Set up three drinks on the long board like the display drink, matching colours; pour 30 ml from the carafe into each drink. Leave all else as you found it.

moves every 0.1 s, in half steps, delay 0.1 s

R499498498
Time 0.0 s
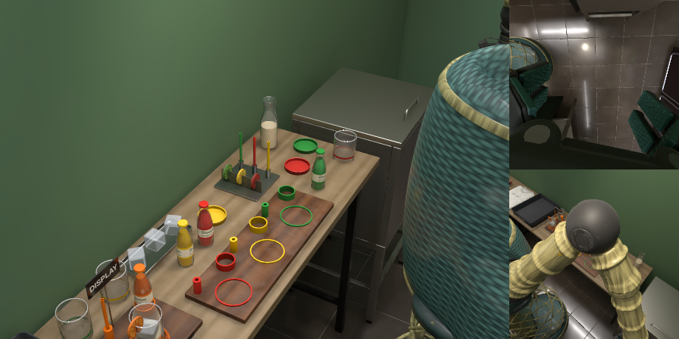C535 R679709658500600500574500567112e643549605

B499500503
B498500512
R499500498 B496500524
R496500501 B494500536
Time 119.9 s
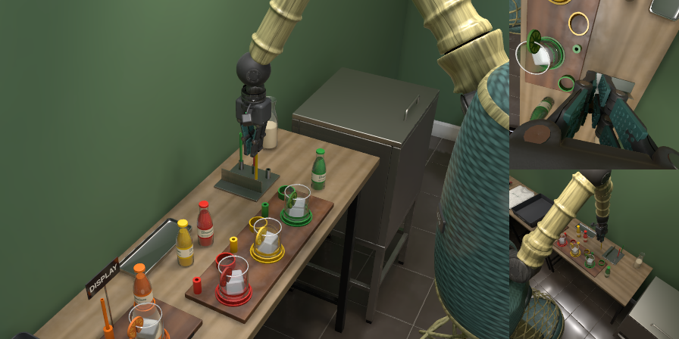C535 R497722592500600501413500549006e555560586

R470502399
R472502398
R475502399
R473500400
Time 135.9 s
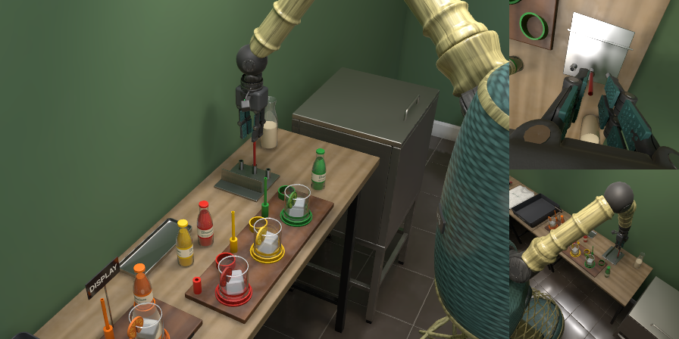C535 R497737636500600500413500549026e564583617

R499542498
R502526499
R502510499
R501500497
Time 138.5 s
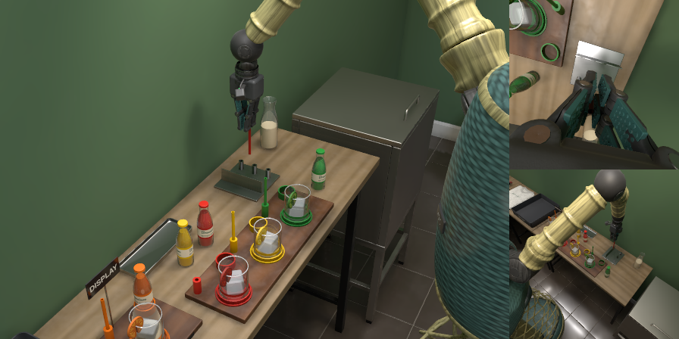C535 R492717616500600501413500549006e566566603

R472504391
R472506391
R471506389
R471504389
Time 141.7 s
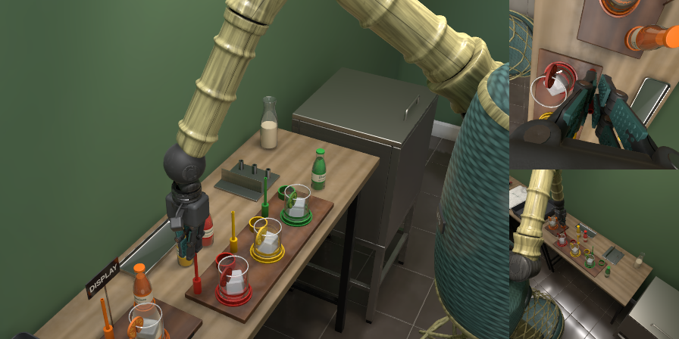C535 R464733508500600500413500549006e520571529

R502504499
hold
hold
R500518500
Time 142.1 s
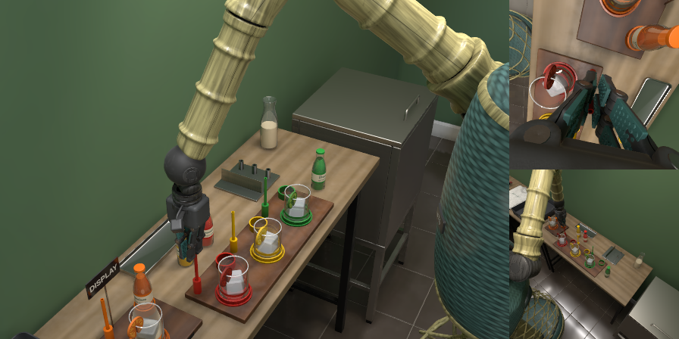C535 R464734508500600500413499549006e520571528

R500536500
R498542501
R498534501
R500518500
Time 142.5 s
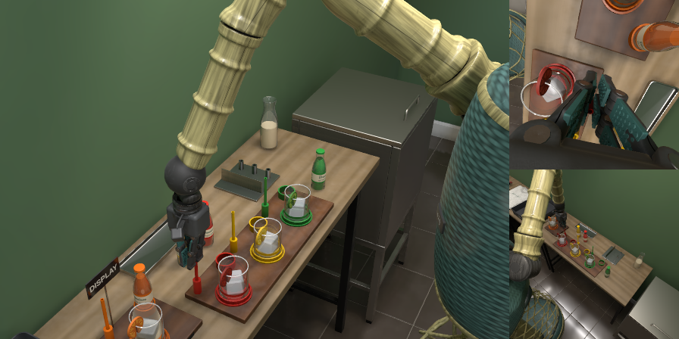C535 R464742508500600500413500549006e516577527

R502504499500500500515
hold
hold
hold
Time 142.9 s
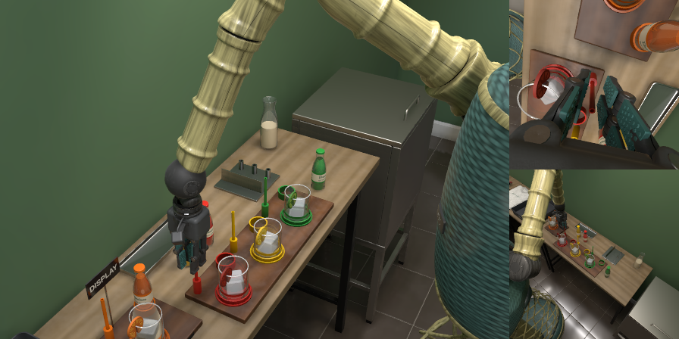C535 R464743508500600500413500549022e515578527

R500496500
R500476500
R502454503500500500522
R502438521
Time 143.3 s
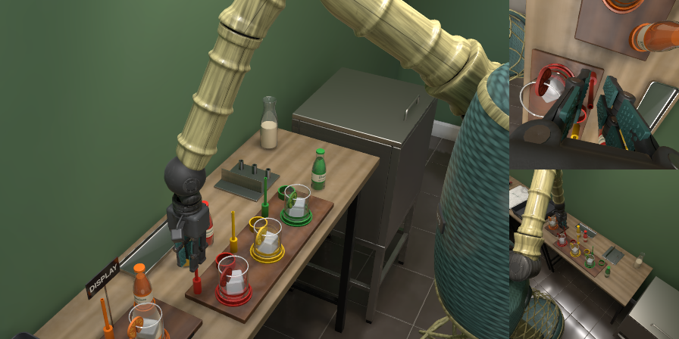C535 R464738509500600500413500549023e518574528

R503436544
R503458573
R506486595
R506500605
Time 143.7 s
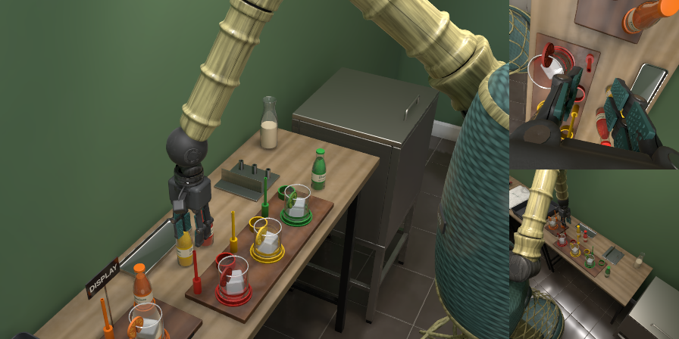C535 R465729523500600500413500549044e524568541

R506502605
R506500605
R506498602
R507502599
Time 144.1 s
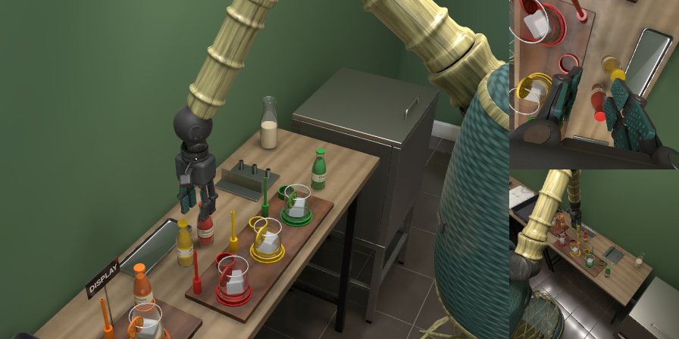C535 R466729546500600500413500549044e528569558

R506510590
R504524563
R503532529
R500524507
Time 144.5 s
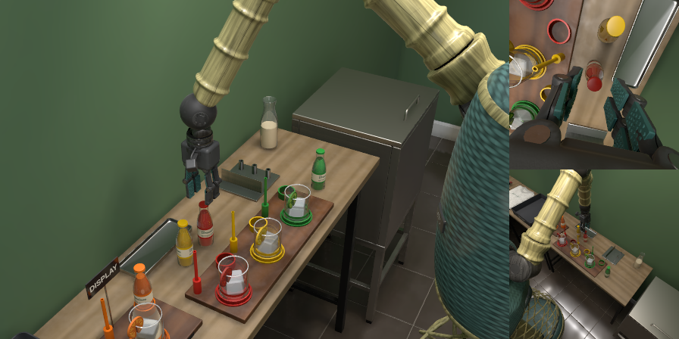C535 R467733560500600499413501549044e529573568

hold
hold
hold
R502516499
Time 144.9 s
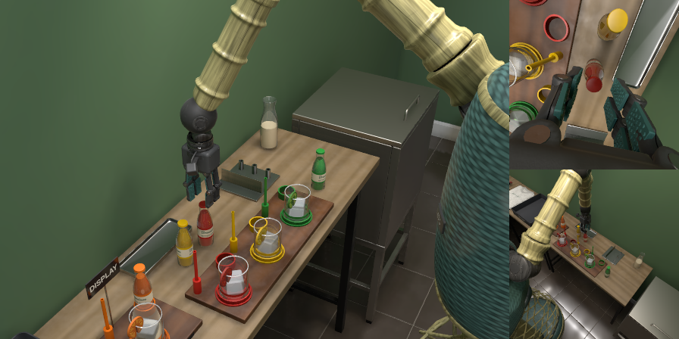C535 R467734560500600500413500549044e528574568

R501532497
R501540497
R499536498
R500522500
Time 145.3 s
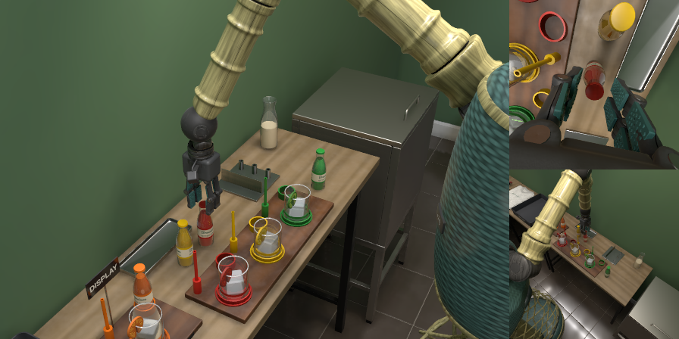C535 R467742560500600500413500549044e524579567

R502510499
R502502499
hold
R500500500500500500470
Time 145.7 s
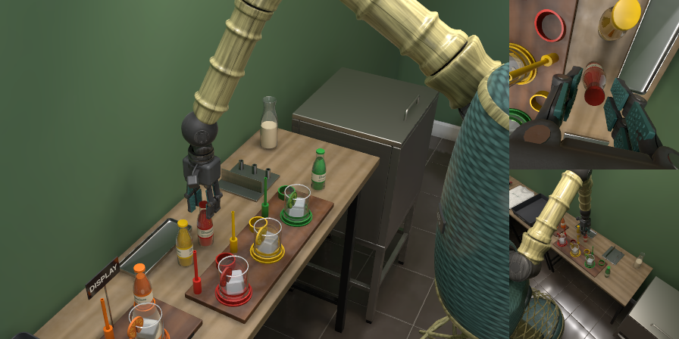C535 R467743560500600500413500549044e523580567

hold
hold
hold
hold
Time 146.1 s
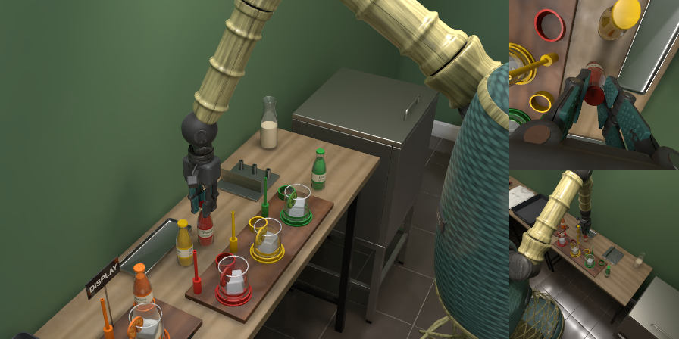C535 R467743560500600500413500549022e523580567

hold
R502480496
R505460489
R516448470
R529450447
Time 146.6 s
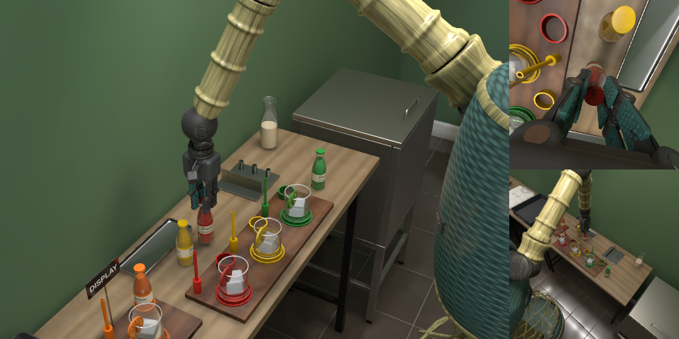C535 R469737558500600500413500549022e527574565

R537458427
R540470417
R542482419
R538488428
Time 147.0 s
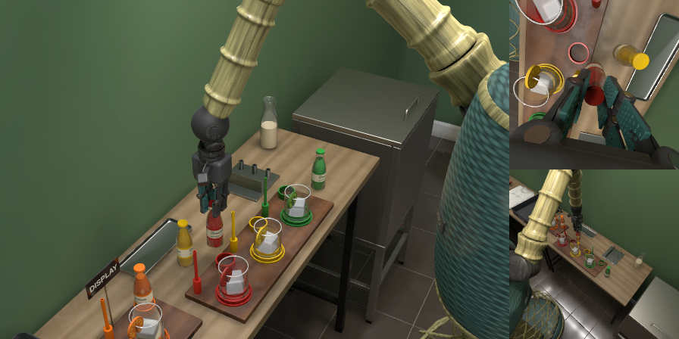C535 R477730541500600500413500549022e530565552

R526504449
R514518471
R507518488
hold
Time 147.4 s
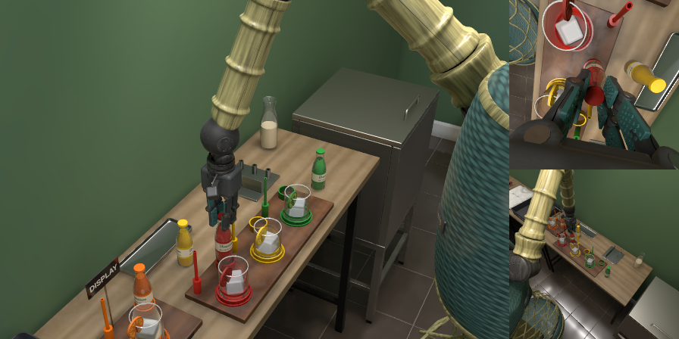C535 R481733533500600500413500549022e528565545

hold
hold
hold
R502502503
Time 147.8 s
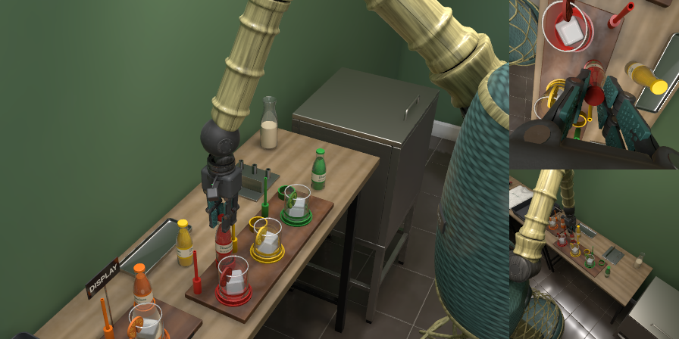C535 R481733533500600500413500549022e528565545

R504504507
R507504507
R505506504
R500508500
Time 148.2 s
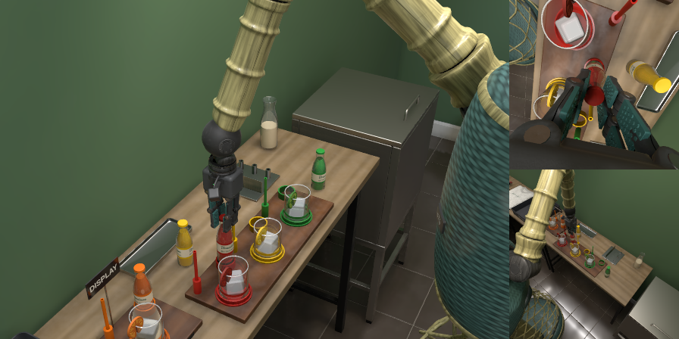C535 R482734535500600500413500549022e527566546

R499508498
R499506498
hold
hold
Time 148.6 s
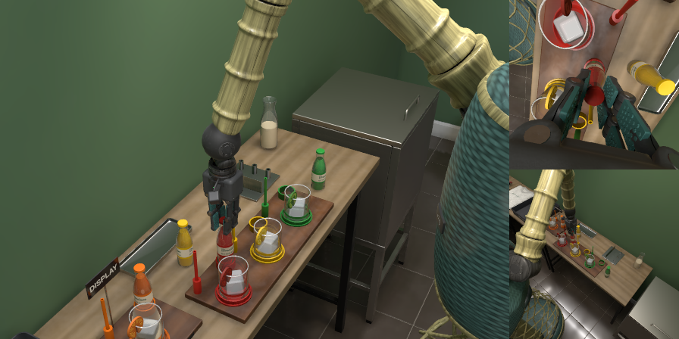C535 R482736535500600500413500549022e526567546

R500506500
R500514500
R500516500
R502512499
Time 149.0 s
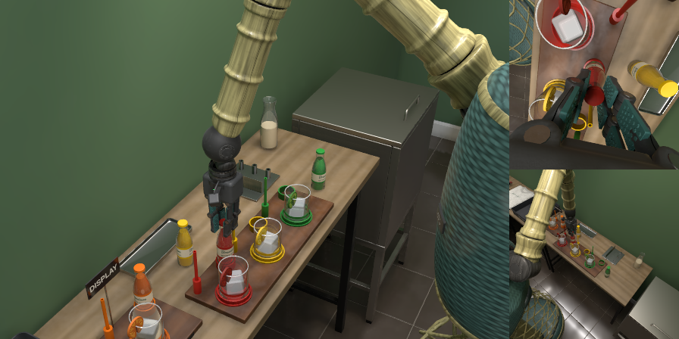C535 R482738535500600500413500549022e525569545

R502506499
R502502499500500500518
hold
hold
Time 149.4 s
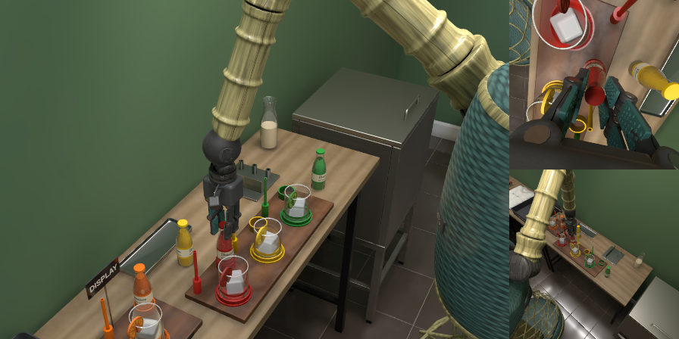C535 R482739535500600500413500549041e524570545

hold
R502496499
R500478500
R497458499500500500504
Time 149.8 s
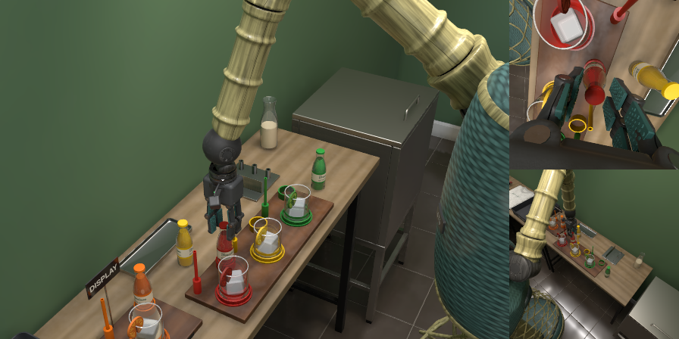C535 R482738535500600500413500549040e525568546

R483444504
R461442510
R434468516
R414500519
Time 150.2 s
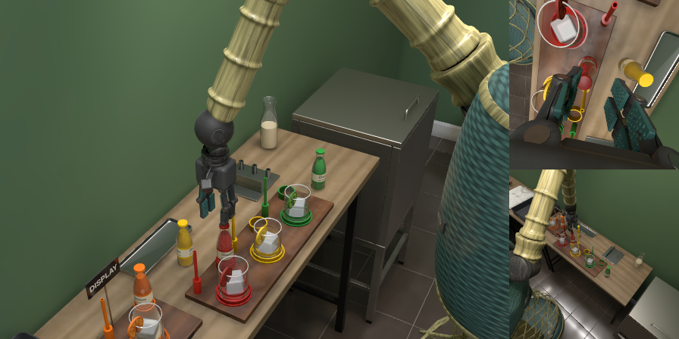C535 R474727537500600500413500549044e530564550

R410518520500500500500
R417522520
R444524514
R473528506
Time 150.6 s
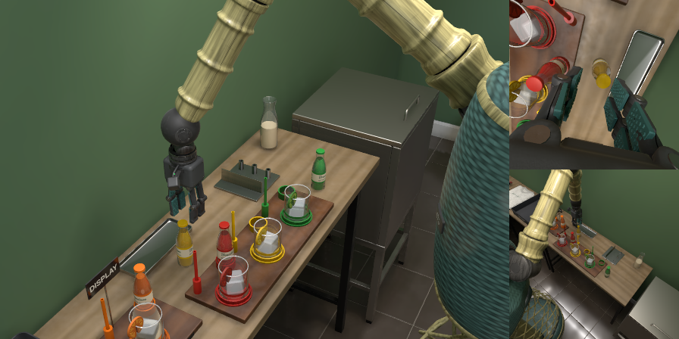C535 R457732541501600500413501549044e523574554

R491518501
R497506499
hold
R502500499
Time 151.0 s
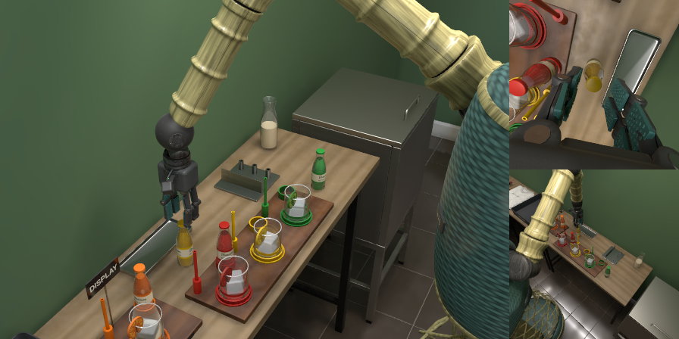C535 R455734541500600500413500549044e521577554

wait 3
R500500500
hold
hold
R501518497
R501536497
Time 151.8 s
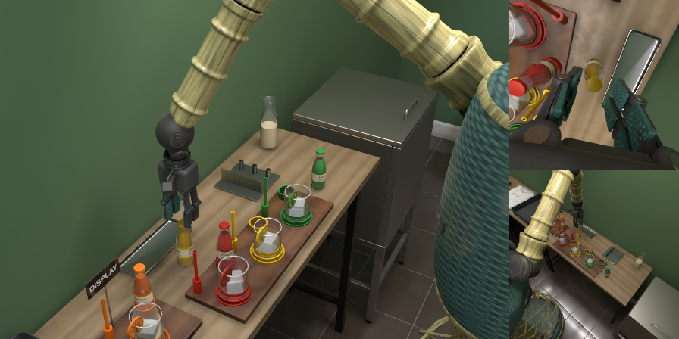C535 R455735541500600500413500549044e520578554

R499544498
R499540498
R502526499
R502510499
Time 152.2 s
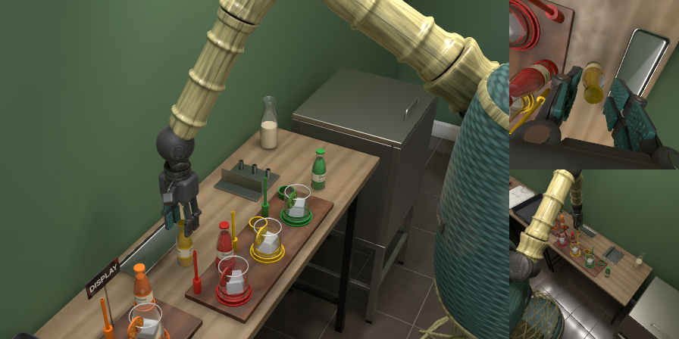C535 R455744541500600500413500549044e516583553

hold
R500500500
R500500500500500500470
hold
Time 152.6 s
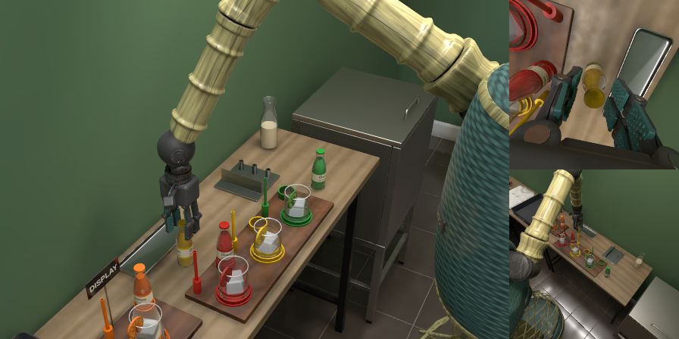C535 R455744541500600500413500549044e516584553

hold
hold
hold
R500500500
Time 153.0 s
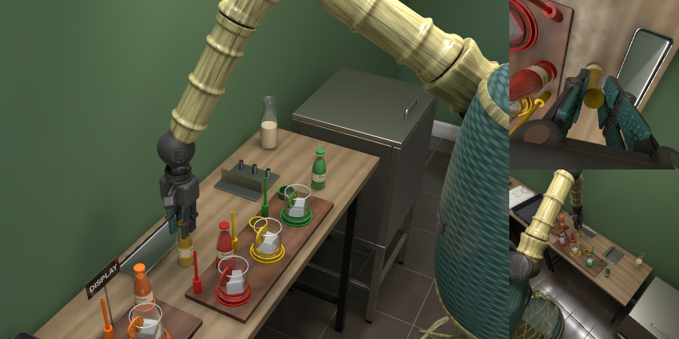C535 R455744541500600500413500549023e516584553

hold
hold
R503476501
R508450504
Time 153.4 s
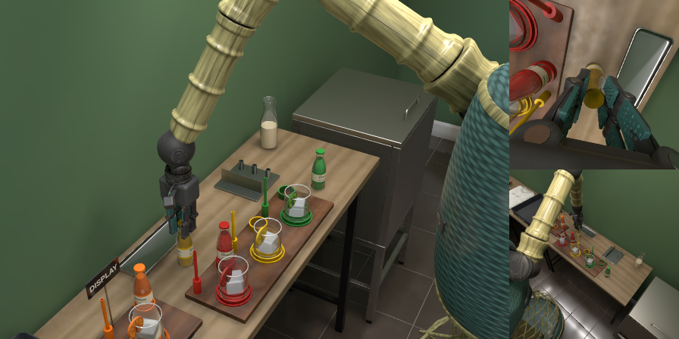C535 R455743541500600500413500549023e517582553

R527432515
R552430530
R574450544
R585472554
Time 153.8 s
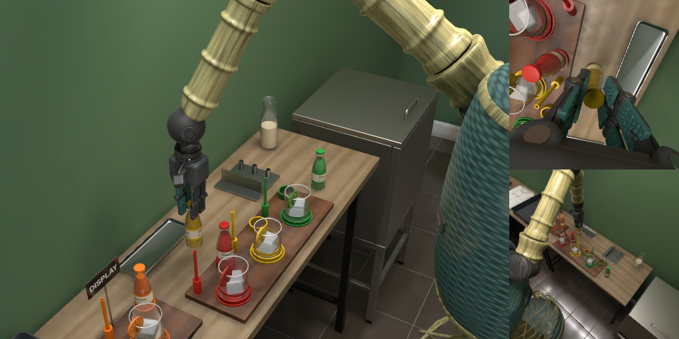C535 R466730547499600500413500549023e528570558

R588484559
R590484558
R591484556
R593486555
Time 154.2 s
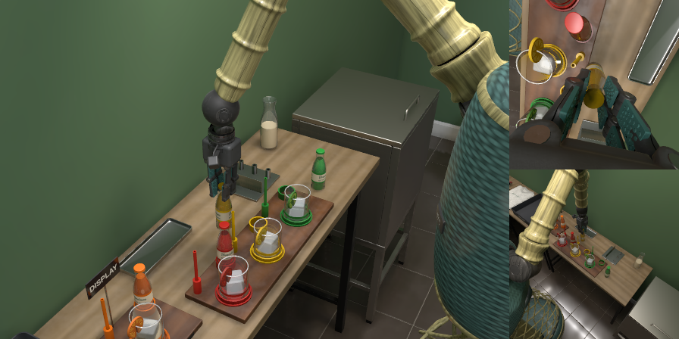C535 R485727560499600500413500549023e539562567

R587500554
R577516549
R547532531
R521540513
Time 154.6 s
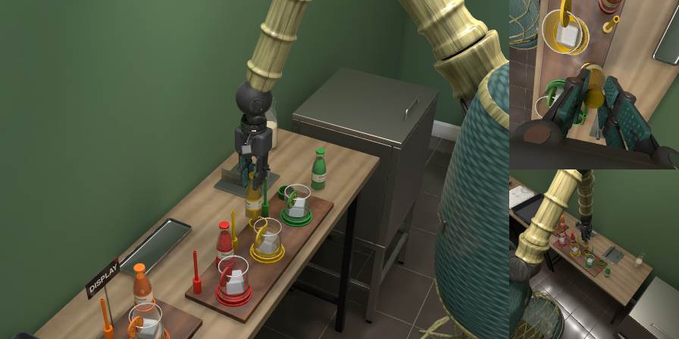C535 R501730570499600499413500549023e545560573

R506526501
hold
hold
hold
